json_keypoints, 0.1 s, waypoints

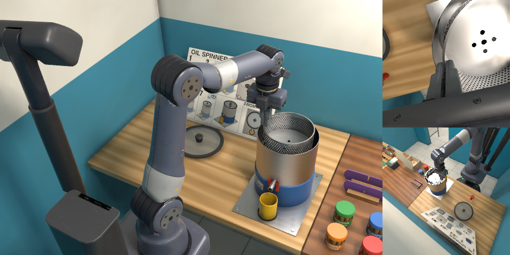R 479 -137 265, -1 -1 -100, -1 -100 1, 3. Base. Camera -459 -487 1065, 64 43 -63, 51 -86 -7
{"arm": {"points": [479.9, -135.8, 384.7, 479.2, -125.6, 264.6, 479.1, -148.5, 264.8]}, "base": [0.0, 0.0, 0.000]}

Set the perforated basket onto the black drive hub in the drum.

{"arm": {"points": [481.0, -135.5, 377.5, 479.5, -126.8, 257.4, 479.6, -146.8, 257.6]}, "base": [0.1, 0.0, 0.001]}
